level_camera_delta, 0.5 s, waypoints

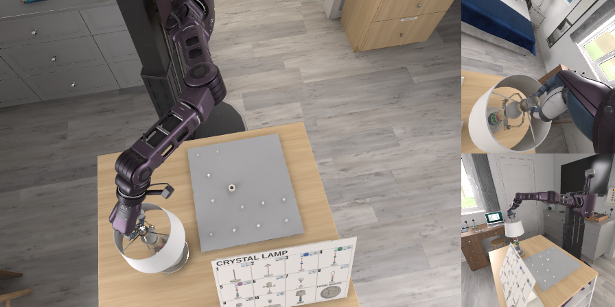R -254 833 187, 1 100 1, -46 1 -89, 11, tips 11 23 104, 13 56 105, 6 37 56, -8 33 51, -18 33 46. Base. Camera 1248, -3 91 42, 100 3 0

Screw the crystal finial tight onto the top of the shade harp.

R501499498499573501501t500497500i500502500m500500500r500500500l500500499 B501500501
